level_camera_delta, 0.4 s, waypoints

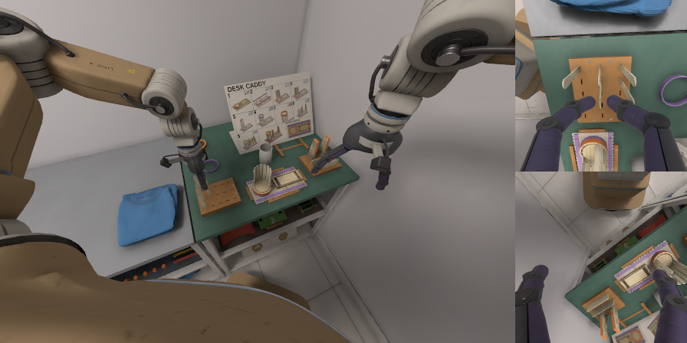R 212 321 251, 0 100 0, -95 0 32, 126, tips 0 -74 146, 0 74 147. L -181 470 344, 0 100 0, -38 1 92, 13, tips 0 15 146, 0 -15 147. Base. Head 19 50. Camera 588, 0 77 64, 100 0 0

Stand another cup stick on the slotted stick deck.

R499500500500500500500i500500500 L500503499500500500499t500501500i500500500 B500500500 E500500
